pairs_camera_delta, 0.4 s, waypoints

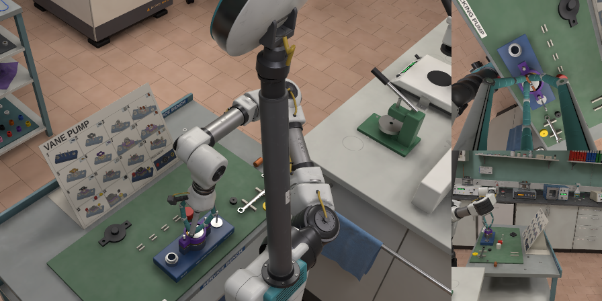R -94 230 1521, -18 67 72, 17 -70 69, 5, tips 0 -8 199, 10 5 200, -6 3 198. Camera 1375, 5 -70 -72

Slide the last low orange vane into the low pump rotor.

position x=+0 y=+4 z=+5 rotation rx=+0.1 ry=-0.8 rz=-0.6 grip=-5 thumb thumb_x=+0 thumb_y=+2 thumb_z=-1 index index_x=-7 index_y=-4 index_z=-3 middle middle_x=+3 middle_y=-1 middle_z=-1
